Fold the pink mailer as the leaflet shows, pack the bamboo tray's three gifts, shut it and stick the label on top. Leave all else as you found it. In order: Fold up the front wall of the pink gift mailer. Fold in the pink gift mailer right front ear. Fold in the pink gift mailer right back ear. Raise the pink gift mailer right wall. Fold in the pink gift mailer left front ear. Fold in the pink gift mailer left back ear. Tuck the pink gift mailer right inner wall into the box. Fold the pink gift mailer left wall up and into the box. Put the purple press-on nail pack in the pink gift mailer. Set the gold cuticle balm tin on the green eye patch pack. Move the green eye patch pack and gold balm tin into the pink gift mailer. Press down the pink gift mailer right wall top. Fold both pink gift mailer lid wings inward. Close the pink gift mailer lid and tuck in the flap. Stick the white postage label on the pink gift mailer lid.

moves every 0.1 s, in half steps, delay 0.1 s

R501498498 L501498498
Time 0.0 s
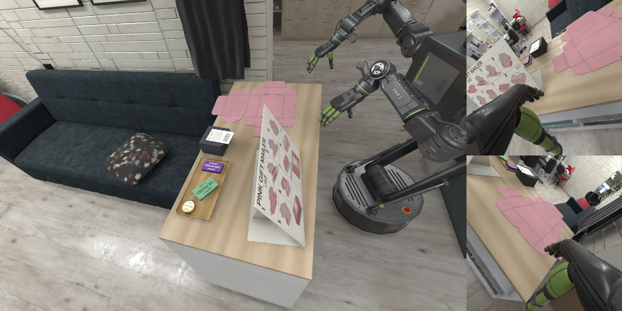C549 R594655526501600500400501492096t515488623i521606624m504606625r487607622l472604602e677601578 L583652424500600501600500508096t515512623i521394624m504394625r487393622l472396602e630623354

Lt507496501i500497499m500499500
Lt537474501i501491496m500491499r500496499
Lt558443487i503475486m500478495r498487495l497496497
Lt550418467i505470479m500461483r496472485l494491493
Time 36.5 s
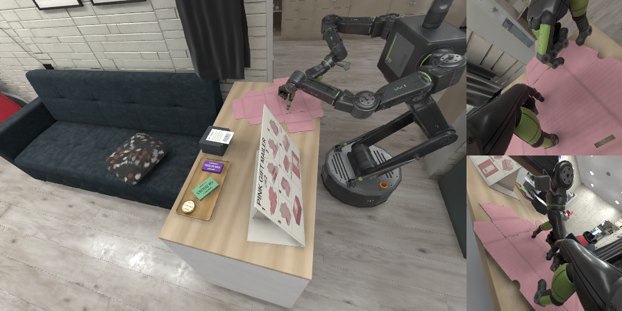C549 R576674510469595493412469464025t514520605i516576608m506544574r490540566l478539560e620629599 L545682497484599501504501400050t515498625i516408626m506456574r490460566l478461559e608643428

R534490500501500496500t502497502 Lt501494500i500505500m500500499r500500499
R547522501505500485500t503496502 Lt500490500i499510500m500500497r500500497l501500497
R538536501506498484500 Lt501484500i500516500
R516522500 Lt503482500i502517500m500500497r500500497
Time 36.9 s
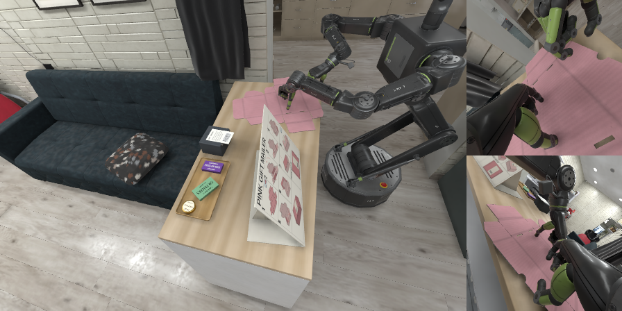C549 R584675511475597495410475464026t516518606i516576608m506544574r490540566l478539560e620628599 L545682497485599500504501400051t512498624i513409625m506456572r490460564l479461558e608643428

R503506500501500498500t500499500 Lt503487501i502512501m500500497r500500497l501499498
Lt503491500i503508501m500500497l501499498
Lt503494500i503506501m500500497r500500497l500500498
R498504499502500494500 Lt503497500i503503501m500500497r500499498l500499498
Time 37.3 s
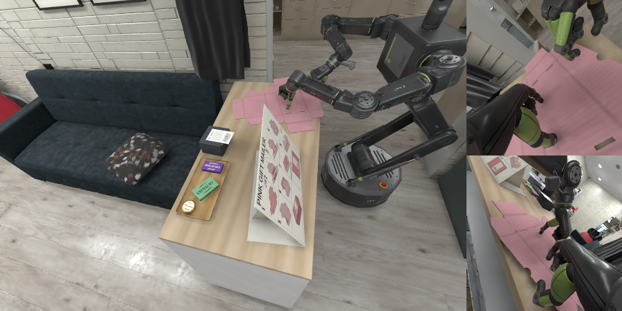C549 R585677511476597496410477463027t516517606i516576608m506544574r490540566l478539560e620629599 L546682498485599500504501400047t513495624i513410625m506456568r490460561l479460555e608643428

R502510501506498484500 Lt502500501i502502501m500500499l500499500
R503524503506498484500 Lm500500501r500499501l500500501
R497542500504498493500 Lt502501501i502501501m500500503r500500503l500501502
R494548500e500522497 Lm500500504l500501503
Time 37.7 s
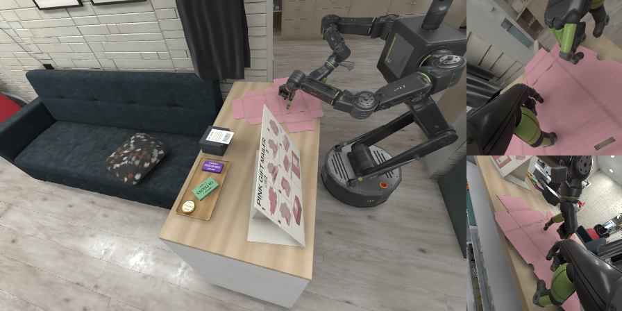C549 R586683511485599499409486461027t516517606i516576608m506544574r490540566l478539560e619630598 L546682498485599500504501400045t512494625i513411625m506456568r490459561l479460555e608643428

R492540501e500516497 Lt502502500i502500500r500500503
R493526499 Lm500500502
R497512500 Lm500500502l500500501
R494512500 Lt503503500r500500501
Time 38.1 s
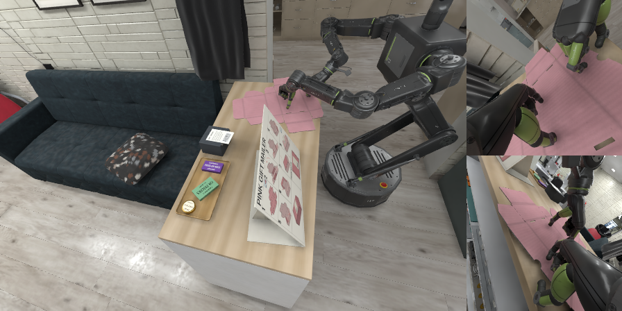C549 R586687511485599499409486461027t515518606i516576608m506544574r490540566l478539560e619632598 L546682498485599500504500400045t512493624i512410625m506456571r491459563l479460557e608643428

R486512501 Ll500500501
R479512500 Lm500500501
R476512500t501500501 Li503500501r500500501
R480512501
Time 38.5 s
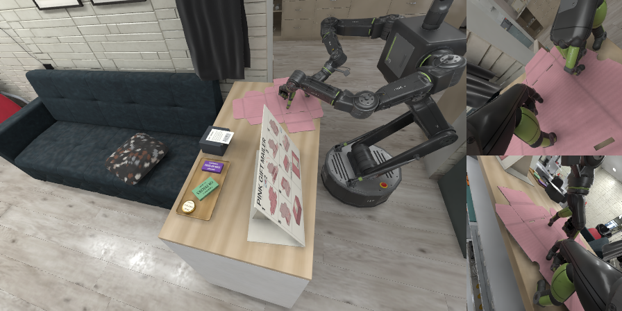C549 R583687511485599500409486461027t516518606i516576608m506544574r490540566l478539560e619632597 L546682498484599500504500400046t512494624i512410625m506456573r491459564l478460558e608643428

R486512501
hold
hold
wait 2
R506500502
